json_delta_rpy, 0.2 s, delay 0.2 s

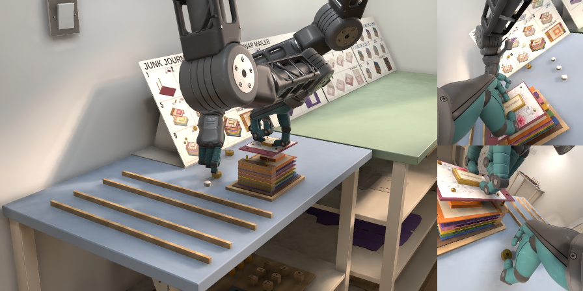R 261 11 17, 0 0 -100, -71 70 0, 20, tips 17 22 106, 17 71 108, 7 43 74, -10 41 66. L 148 -60 96, 0 0 -100, -96 -28 0, 13, tips 18 -27 107, 18 -66 108, 6 -44 63, -10 -42 56. Base. Camera -704 787 496, 74 -60 -32, -63 -78 0

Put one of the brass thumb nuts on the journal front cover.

{"left": {"position": {"x": 0.7, "y": 0.6, "z": -6.3}, "grip": 0.00}}
